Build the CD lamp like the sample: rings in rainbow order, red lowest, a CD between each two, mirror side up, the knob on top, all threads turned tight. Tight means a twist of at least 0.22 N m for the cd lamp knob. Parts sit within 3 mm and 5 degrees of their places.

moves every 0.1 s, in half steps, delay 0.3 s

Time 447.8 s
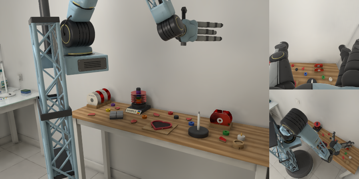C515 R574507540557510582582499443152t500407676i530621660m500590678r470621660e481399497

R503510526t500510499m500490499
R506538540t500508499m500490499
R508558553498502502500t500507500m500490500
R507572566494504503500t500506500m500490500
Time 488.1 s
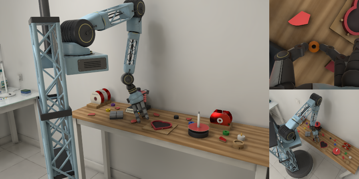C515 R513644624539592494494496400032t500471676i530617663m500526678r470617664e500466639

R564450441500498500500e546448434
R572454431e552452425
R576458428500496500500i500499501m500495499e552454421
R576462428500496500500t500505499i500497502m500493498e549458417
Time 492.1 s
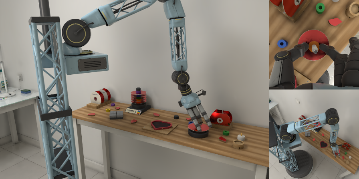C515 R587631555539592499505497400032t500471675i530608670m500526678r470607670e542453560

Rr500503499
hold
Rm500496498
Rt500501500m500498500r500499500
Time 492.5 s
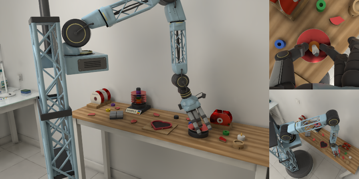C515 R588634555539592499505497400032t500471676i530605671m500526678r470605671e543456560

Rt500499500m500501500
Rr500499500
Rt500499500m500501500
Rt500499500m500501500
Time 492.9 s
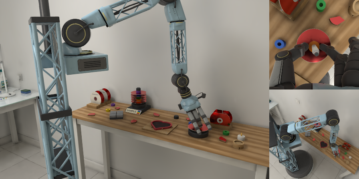C515 R588634555539592499505497400033t500471676i530607670m500527678r470606670e543456560

Rt500497500m500503500
hold
Ri500506496r500507496
Ri500508495r500509495
R500498500i500510493r500510494
R498486500t500496500i500510493m500504500r500510493
R494472503t500493500i500509493m500507500r500508493
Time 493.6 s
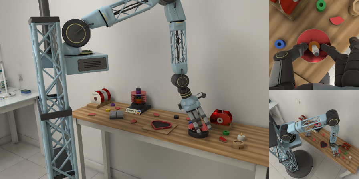C515 R588634555539592499505497400040t500468676i530608670m500530678r470607670e543456560

R482466512t500490500i500506495m500510500r500506494
R464472523t500489500i500503497m500511500r500504496
R440478538500498502500t500488500i500503497m500511500r500503497
R420480550t500487500i500504496m500512500r500502499e474472556
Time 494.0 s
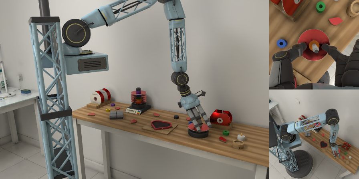C515 R587630555539592499505497400049t500463676i530622660m500535678r470620661e542453560

R409480556499496504500t500487500m500512500
R404482562499494506500t500487500i500505496m500512500
R404486562500490508500t500488500m500511500
R404486560500488508500t500488499i500503497m500511499
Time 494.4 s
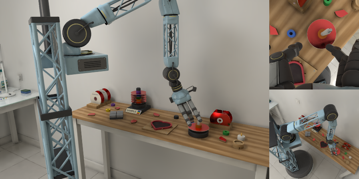C515 R573625564538592500506497400076t500449676i530621660m500549679r470625657e538447567

R402486562498486511500t500488499m500511499
R402486564496484513500t500487500m500512500
R404488562497482515500t500486500m500511500e461478559
R406488561497482515500t500490500e460480557
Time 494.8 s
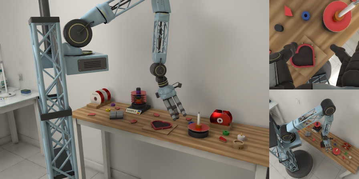C515 R553622576533594502513497401104t500435676i530625657m500563678r470624657e532441579

R406488563497482515500t500495500e456480557
R405486566497482515500t500499500e451480561
R405488566497482515500m500501500e445482564
R407488567497482515500e441480564
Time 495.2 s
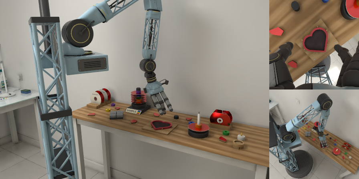C515 R533619590524597503526496403130t500422676i530625657m500575678r470624657e524437592

R410488569495482515500e435482566
R410486571494482513500
R410486573494482513500
R410488573494482513500
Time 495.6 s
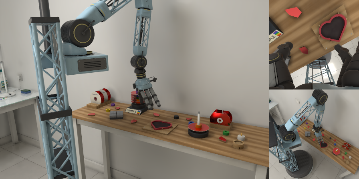C515 R513617604514599503539497408131t500421676i530625657m500576678r470624657e512433606

R413488574492482514500
R413488576492482514500
R414486580492482514500
R415486578492482514500
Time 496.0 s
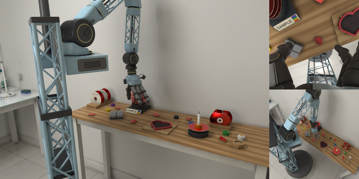C515 R497614617506600500549497413131t500421676i530625657m500576678r470624657e496429619

R418486579492482512500
R418488581492482512500
R418488583492480512500e415502535
R420488583492482512500e425506531
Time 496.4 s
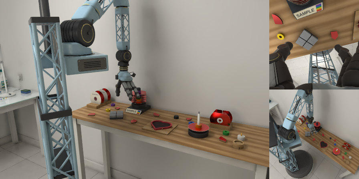C515 R477611635496600494561497421131t500421676i530625657m500576678r470624657e476427631

R423488584490482510500e428512530
R421488585490482510500e432514528
R421488587492482510500
R423490586492484510500
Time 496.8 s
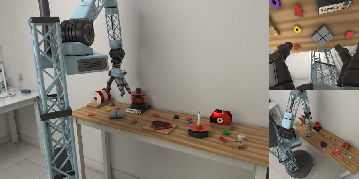C515 R460609652490599487571498430131t500421676i530625657m500576678r470624657e457427639

R423492586491486508500
R423494586491486508500
R421496587495488507500
R422500582497492505500
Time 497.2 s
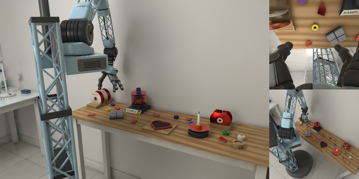C515 R444606670486596478580498440131t500421676i530625657m500576678r470624657e443430645

R426506580496494503500
R431514575
R450522555
R471526530
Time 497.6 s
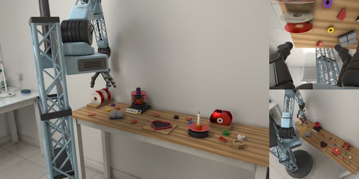C515 R428606688485595472584498446131t500421676i530625657m500576678r470624657e431437651

R490518510
R497508505502500502500
R500500500
hold
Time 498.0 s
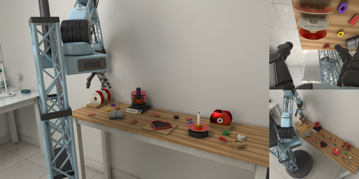C515 R418610698485594471585497447131t500421676i530625657m500576678r470624657e424446656

hold
hold
R500516498
R499534496
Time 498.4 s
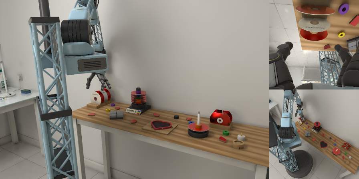C515 R418611698484595472585498447131t500421676i530625657m500576678r470624657e425447656

R501558494
R501572496
R501572496
R500560500
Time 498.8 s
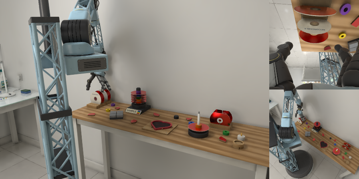C515 R418615698484595472585498447131t500421676i530625657m500576678r470624657e425450657

R500544500
R500530500
R500516500
hold
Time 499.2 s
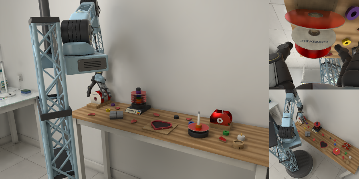C515 R418629697484594471585498447131t500421676i530625657m500576678r470624657e425461662

hold
hold
hold
Rt500502500m500499500
Rt500506500m500495500
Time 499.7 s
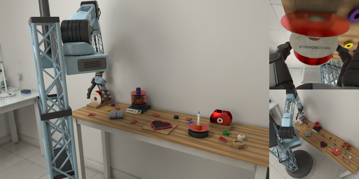C515 R418632697484595472585498447131t500421676i530625657m500576678r470624657e425464663

Rt500509500m500492500
Rt500509500m500495500
Rt500501500m500495500
Rt500496500i500499501m500498500
Rt500497500i500496504m500497500r500498502
Rt500501500i500494505m500496500r500497503
